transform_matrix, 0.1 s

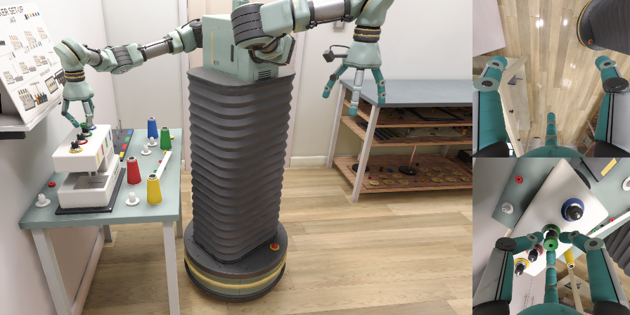R 609 -145 256, 0 0 -100, -91 42 0, 29, tips 0 -23 147, 20 12 146, -20 11 146. L 164 587 440, 0 0 -100, 0 -100 0, 142, tips 0 82 147, 71 -41 147, -71 -41 147. Base. Camera 956 997 698, -61 -65 -46, -74 67 3
right matrix: -0.420 -0.908 -0.004 0.609 -0.908 0.420 0.000 -0.145 0.001 0.004 -1.000 0.256; gripper: 0.029; thumb: 0.000 -0.023 0.147; index: 0.020 0.012 0.146; middle: -0.020 0.011 0.146
left matrix: 1.000 0.000 -0.002 0.164 0.000 -1.000 -0.002 0.587 -0.002 0.002 -1.000 0.440; gripper: 0.142; thumb: 0.000 0.082 0.147; index: 0.071 -0.041 0.147; middle: -0.071 -0.041 0.147
base: 0.000 0.000 0.000

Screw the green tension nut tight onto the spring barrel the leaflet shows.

right matrix: -0.428 -0.904 0.002 0.609 -0.904 0.428 0.005 -0.145 -0.005 0.001 -1.000 0.256; gripper: 0.022; thumb: 0.000 -0.018 0.147; index: 0.017 0.010 0.146; middle: -0.016 0.009 0.146
